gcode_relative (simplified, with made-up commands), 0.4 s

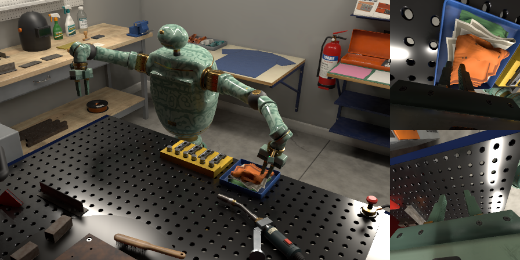R 523 -277 232, 17 17 -97, -98 0 -17, 40. L 415 689 57, 0 -22 -97, -1 -97 22, 16. Base. Camera 1786 1235 1026, -74 -49 -47, -56 83 1

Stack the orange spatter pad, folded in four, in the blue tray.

T2 G91 G1 X2.2 Y4.4 Z29.2 A7.0 B-0.2 C0.0 S20.1
